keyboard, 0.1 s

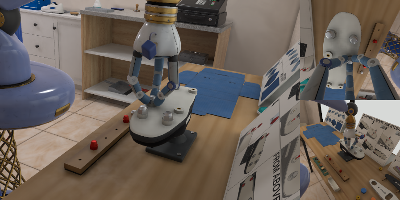R 22 208 520, -1 100 1, -75 -1 66, 11, tips 0 -14 146, 12 6 146, -12 6 146. Base. Camera 356, 3 38 92, 100 -8 0

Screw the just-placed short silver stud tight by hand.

> e1 x11
